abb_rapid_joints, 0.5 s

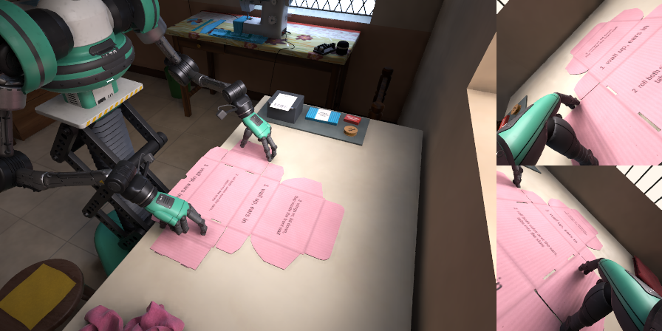R joints -8 26 -6 116 23 -59 3, 432 -220 15, 7 2 -100, 97 25 7, 96, tips 15 -12 123, 24 105 124, 6 106 125, -10 40 66, -21 39 60. L joints 14 26 -25 104 16 -69 20, 490 166 16, -4 2 -100, -99 15 4, 96, tips 15 12 123, 24 -106 124, 6 -106 125, -10 -40 66, -21 -39 60. Torso joints 313. Base. Camera 805 -620 697, -30 69 -66, 92 40 0
T_ROB_R: MoveAbsJ [-8.0,25.9,-6.2,116.4,22.6,-58.8,2.7], vmax, fine, tool0;
T_ROB_R: g_MoveTo 96.0;
T_ROB_R: Set_thumb [15.0,-12.1,123.0];
T_ROB_R: Set_index [24.0,105.4,124.4];
T_ROB_R: Set_middle [6.1,106.3,125.3];
T_ROB_R: Set_ring [-9.7,40.5,66.2];
T_ROB_R: Set_little [-20.8,38.5,59.8];
T_ROB_L: MoveAbsJ [14.1,25.7,-24.7,103.5,15.9,-69.2,20.5], vmax, fine, tool0;
T_ROB_L: g_MoveTo 96.0;
T_ROB_L: Set_thumb [15.1,12.3,123.0];
T_ROB_L: Set_index [24.0,-106.0,124.1];
T_ROB_L: Set_middle [6.0,-105.9,125.0];
T_ROB_L: Set_ring [-9.9,-39.8,66.4];
T_ROB_L: Set_little [-20.9,-38.5,59.8];
Set_torso [313.2];
Set_base [0.0,0.0,0.0];

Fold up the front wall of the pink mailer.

T_ROB_R: MoveAbsJ [-6.0,25.4,-5.9,119.4,22.8,-63.5,5.1], vmax, fine, tool0;
T_ROB_R: Set_thumb [18.0,-9.5,123.9];
T_ROB_R: Set_index [23.6,105.5,124.3];
T_ROB_R: Set_middle [6.1,105.3,125.3];
T_ROB_R: Set_ring [-9.8,40.7,66.3];
T_ROB_R: Set_little [-20.5,38.5,59.6];
T_ROB_L: MoveAbsJ [14.4,26.7,-23.9,108.1,17.5,-72.7,20.1], vmax, fine, tool0;
T_ROB_L: g_MoveTo 89.7;
T_ROB_L: Set_thumb [15.2,3.7,125.4];
T_ROB_L: Set_index [23.9,-99.2,126.5];
T_ROB_L: Set_middle [5.8,-100.4,126.1];
T_ROB_L: Set_ring [-9.9,-40.3,63.7];
T_ROB_L: Set_little [-20.9,-39.1,57.2];
